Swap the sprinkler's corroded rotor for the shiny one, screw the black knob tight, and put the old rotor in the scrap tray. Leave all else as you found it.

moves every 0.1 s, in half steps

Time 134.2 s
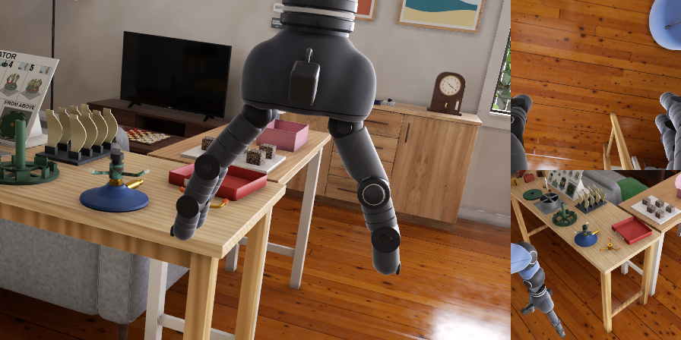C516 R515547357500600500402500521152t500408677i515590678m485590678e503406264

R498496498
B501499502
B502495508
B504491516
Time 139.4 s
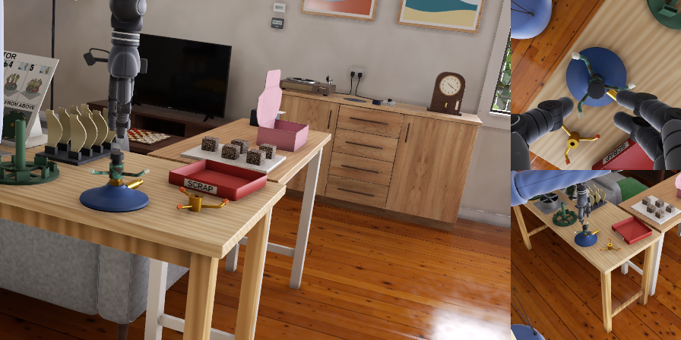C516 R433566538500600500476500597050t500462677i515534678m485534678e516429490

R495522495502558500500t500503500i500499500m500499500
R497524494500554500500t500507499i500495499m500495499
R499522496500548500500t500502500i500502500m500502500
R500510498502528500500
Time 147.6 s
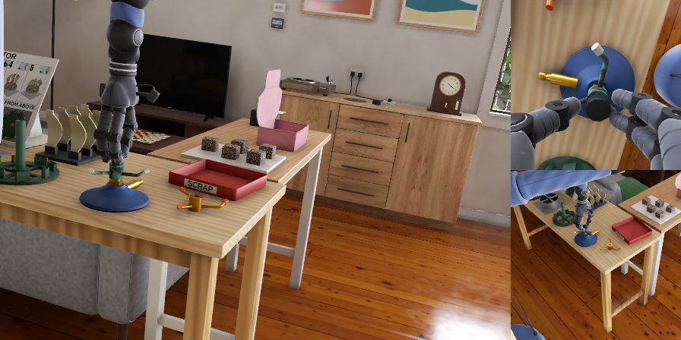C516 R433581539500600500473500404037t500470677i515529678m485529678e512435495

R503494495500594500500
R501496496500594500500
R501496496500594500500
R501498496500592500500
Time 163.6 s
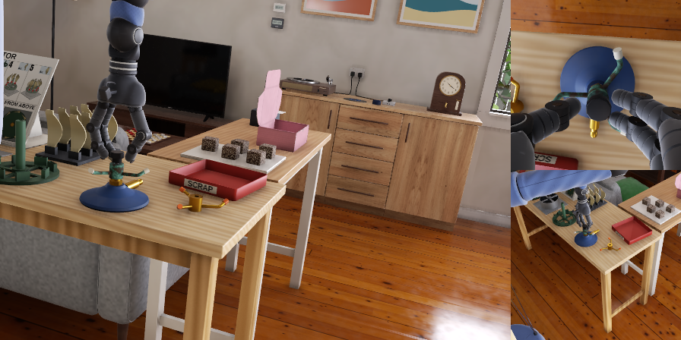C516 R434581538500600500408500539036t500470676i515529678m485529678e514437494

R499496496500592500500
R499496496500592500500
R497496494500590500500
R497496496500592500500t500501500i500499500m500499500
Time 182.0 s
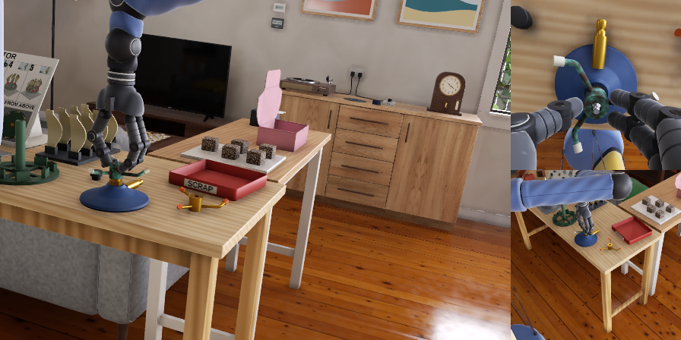C516 R433588538500600499595499469028t500474677i515524678m485524678e519461490

Rt500501500i500499500m500499500
Rt500502498i500500499m500500499
Rt500508496i500496498m500497498
R500498498t500515495i500491497m500491497
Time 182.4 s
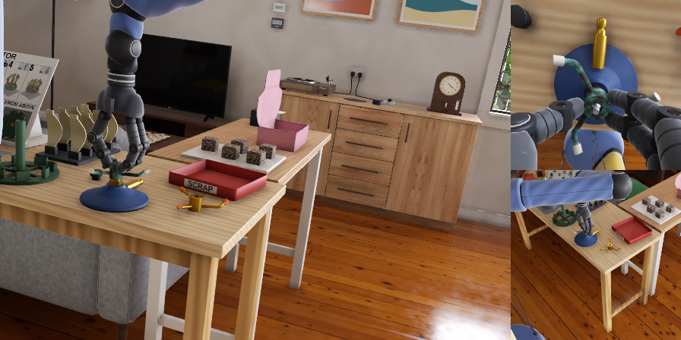C516 R433588538500600499595500469024t500475676i515522677m485521676e520461490

hold
R502486498t500514495i500490497m500493498
R502468498
R502452498
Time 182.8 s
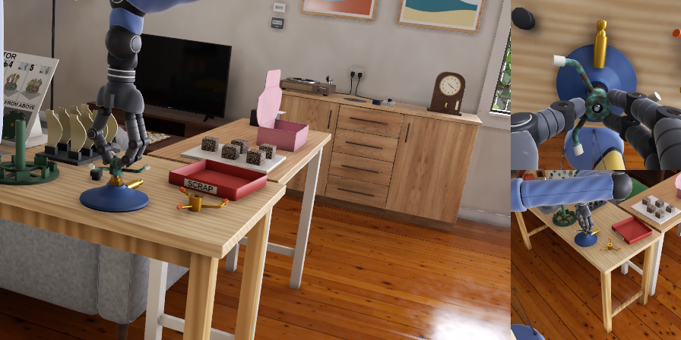C516 R433584538500600499595500469021t500477676i515522677m485519676e520460490

R502442498
R504444499
R507454505
R519466519t500511497i500490497m500495499
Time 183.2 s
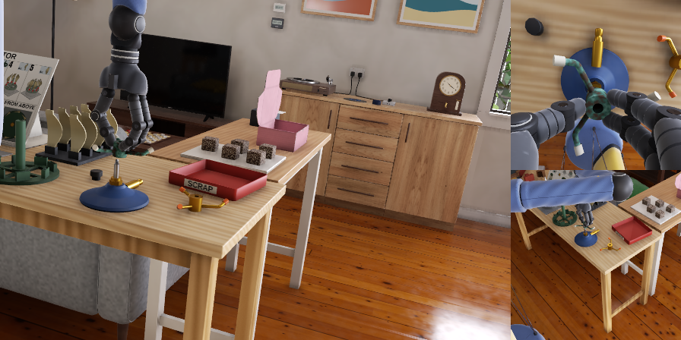C516 R434574539500600499595500469021t500477675i515522677m485519676e522459487

R538482537t500512496i500489497m500493498
R554496551t500513496
R568502565t500514495i500487496m500491497
R575506572
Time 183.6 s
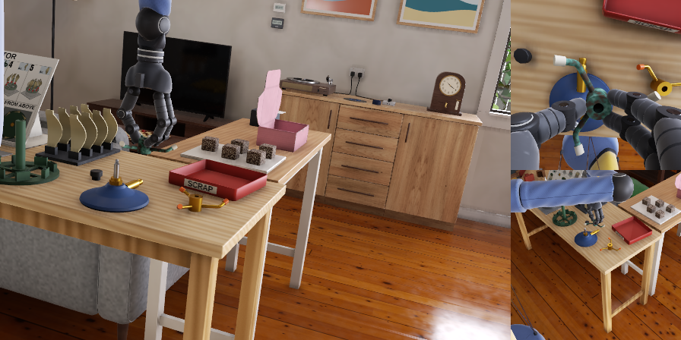C516 R447574552500600498595500469021t500478676i515523678m485520677e524458484

R575510572
R575510572
R575512572
R576512574
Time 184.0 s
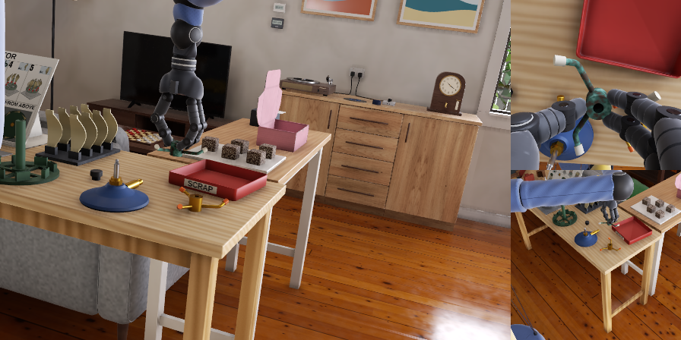C516 R462577567499600498595500469021t500478676i515523678m485520677e524458485

R575514572
R575514570
R575518570
R571522568
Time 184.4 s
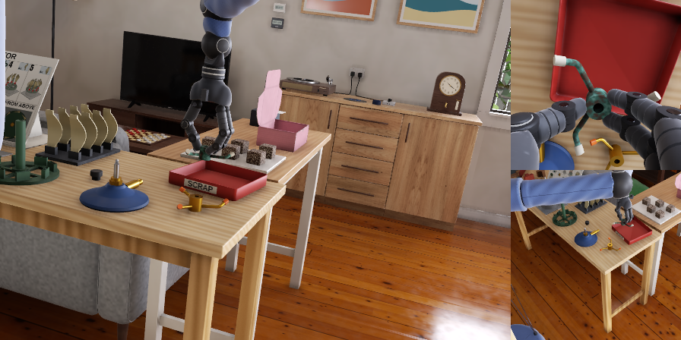C516 R482583585499600498595500469021t500478676i515523678m485520677e520458490

R564526561
R549528545
R530528526
R512518510
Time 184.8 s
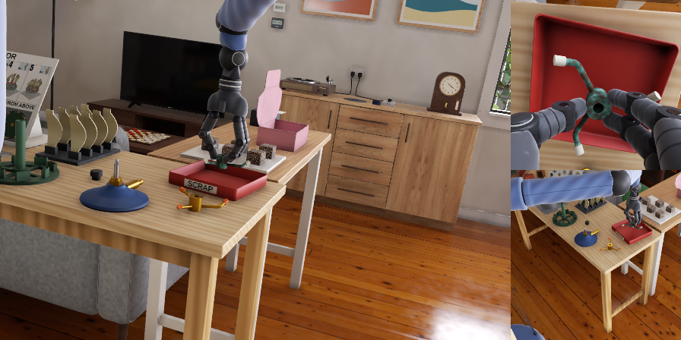C516 R491590594499600498595500469021t500478676i515523678m485520677e514461496

R502504500
hold
hold
hold
R500496498
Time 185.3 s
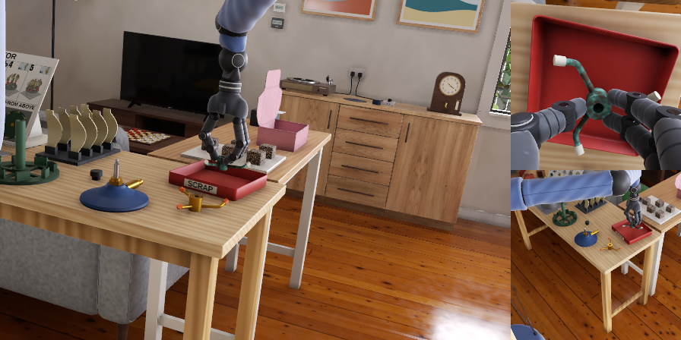C516 R491590594500600499595500469021t500478676i515523678m485520677e514461497

hold
R499496496
R499496496
hold
hold
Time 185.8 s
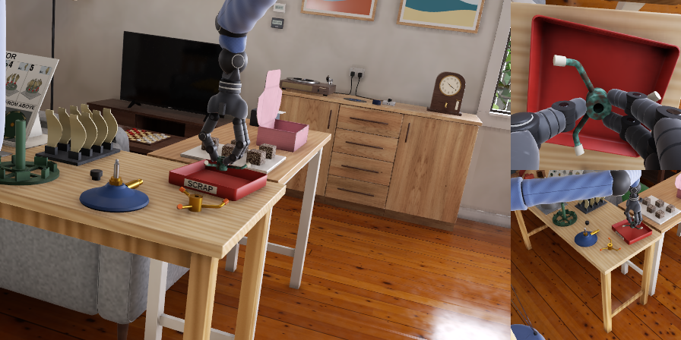C516 R491591594500600499595500469021t500478676i515523678m485520677e514461497

R495508495502500500500
R491522491
R493532491
R495536497
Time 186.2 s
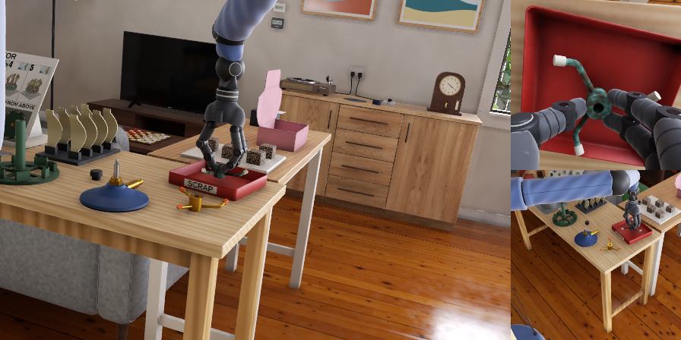C516 R490596594500600500595500469021t500478676i515523678m485519677e513462498

R498528498
R499516496
R501504496
hold
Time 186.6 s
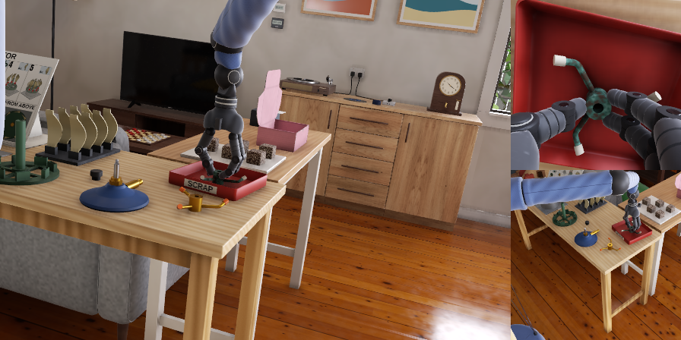C516 R490601594500600500595500469020t500478676i515522678m485519677e512463499

hold
hold
Rt500506498i500493498m500496499
Rt500501500i500499500m500500501
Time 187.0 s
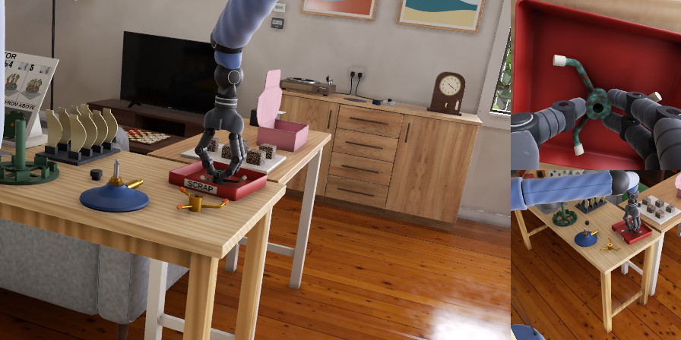C516 R490601594500600500595500469021t500477676i515522678m485519677e512463499

Rt500499500i500502500m500502500
Rt500498500i500503500m500503500
Rt500497500i500504500m500504500
Rt500492500i500508500m500510500
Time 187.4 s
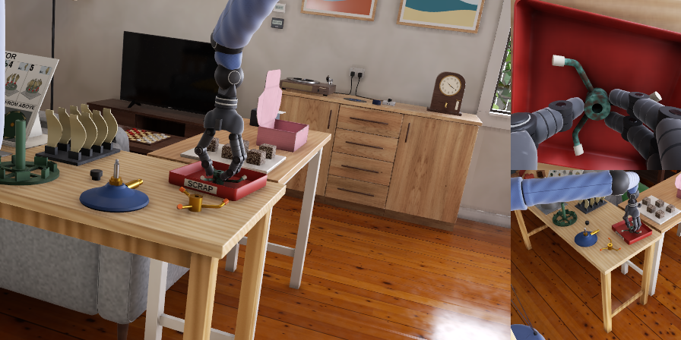C516 R490601594500600500595500469029t500473676i515526678m485523677e512463499

Rt500491500m500509501
R499494496t500494500m500507501
R499492496m500504501
R499492496
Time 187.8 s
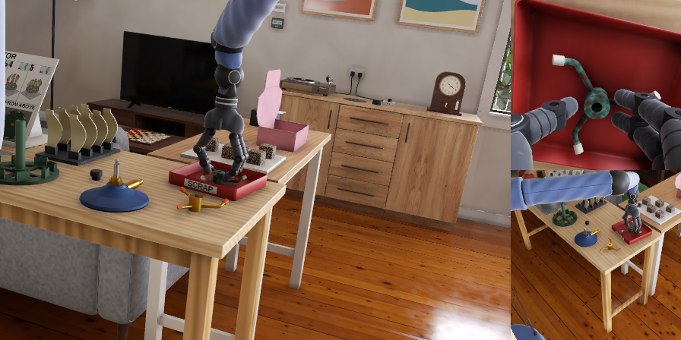C516 R490601594500600500595500469043t500466676i515532678m485532678e512463499

hold
hold
R500476498
R499458496
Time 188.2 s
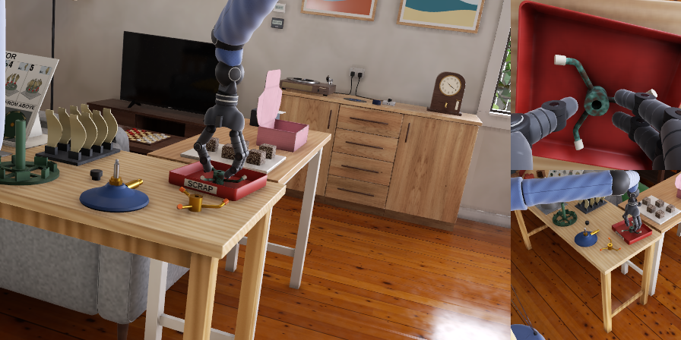C516 R490598594500600500595500469044t500466676i515532678m485532678e512462498

R499452490
R495456479500498500500
R492464457500496500500
R488476433500496500500
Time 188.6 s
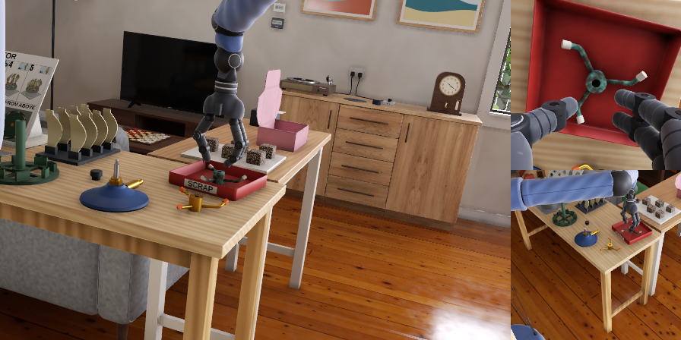C516 R489590589500600500596500471044t500466676i515532678m485532678e518459493

R487484413500494500500
R484490403498492502500e541484449
R481494398498490502500e535486450
R481496398498490500500e535484450
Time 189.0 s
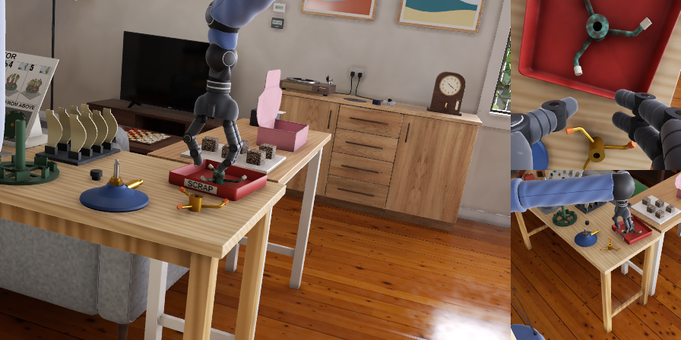C516 R485588566501600501597499477044t500466676i515532678m485532678e527454480

R482500395498492500500
R481500400498492502500
R484506407498492502500
R488506419498494502500
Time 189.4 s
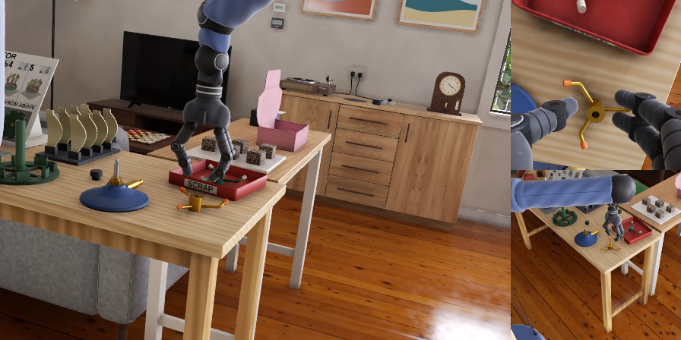C516 R481590545501600501599500483044t500466676i515532678m485532678e534449468

R491510443498496502500
R494514462e505502491
R497508482e500506500
Re498506502
